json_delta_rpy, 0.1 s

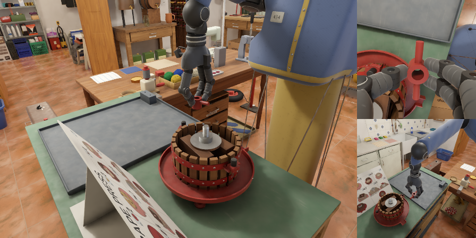R 642 2 189, 0 -1 -100, -99 -17 0, 22, tips 0 -24 176, 15 21 178, -15 21 178. Base. Camera 1109 562 520, -50 -72 -49, -81 59 -4

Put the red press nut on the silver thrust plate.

{"arm": {"position": {"x": 12.7, "y": 20.3, "z": 9.1}, "grip": 0.05}}
